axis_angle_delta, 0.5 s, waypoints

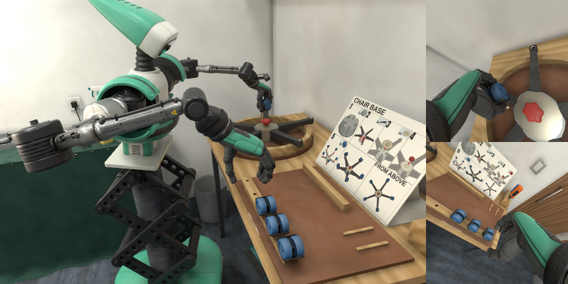R 386 -427 263, -1 0 -100, 97 26 -1, 49, tips 15 15 124, 21 79 125, 4 79 125, -13 80 122, -28 81 109. L 480 413 152, 3 0 -100, -65 -76 -1, 44, tips 15 -19 124, 21 -78 126, 4 -78 125, -13 -79 122, -28 -74 109. Base. Camera 395 -1041 637, -12 90 -41, 99 9 -9

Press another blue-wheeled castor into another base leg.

right position: 0.0 0.0 0.0; gripper: 5.0; thumb: 0.0 0.0 0.0; ring: 0.0 0.0 0.0; little: 0.0 0.0 0.0
left position: 1.2 10.5 0.1; rotation: -0.04 -0.03 1.00 21.5; gripper: 2.9; thumb: 0.1 -4.2 -1.6; index: 0.0 2.6 -0.6; middle: 0.1 1.4 -0.3; ring: 0.0 0.8 -0.2; little: 0.0 0.0 0.0
base: 0.0 0.0 0.0
